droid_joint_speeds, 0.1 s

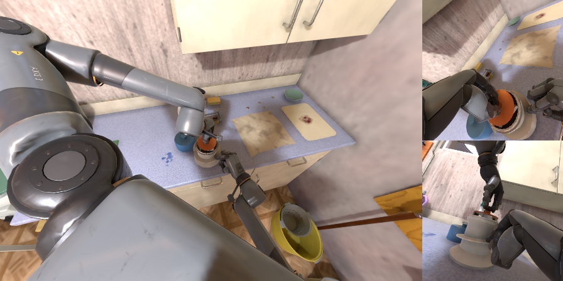R joints 0 14 -55 89 -19 15 47, 409 168 61, 21 81 -55, 52 38 76, 0, tips 24 44 81, 24 50 125, 6 44 75, -13 40 67. L joints 86 94 -101 137 -133 59 -90, 425 234 157, -2 0 -100, -98 -22 2, 19, tips 16 -28 123, 25 -61 125, 6 -65 124, -13 -42 57. Torso joints 782. Base. Head 30 54. Camera 111 36 648, 51 29 -81, 50 -87 0

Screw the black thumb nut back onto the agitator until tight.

[-0.01, 0.00, 0.00, 0.01, -0.01, 0.00, -0.01, 1.00, 0.000, 0.000, 0.000, 0.000, 0.000, 0.000, 0.000, 0.000, 0.000, 0.000, 0.000, 0.000, -0.01, 0.41, -0.21, -0.24, 0.70, -1.23, -2.10, 0.96, 0.000, 0.000, 0.000, 0.000, 0.000, 0.000, 0.000, 0.000, 0.000, 0.000, 0.000, 0.000, 0.000, 0.000, 0.000, 0.00, 0.00, 0.00]
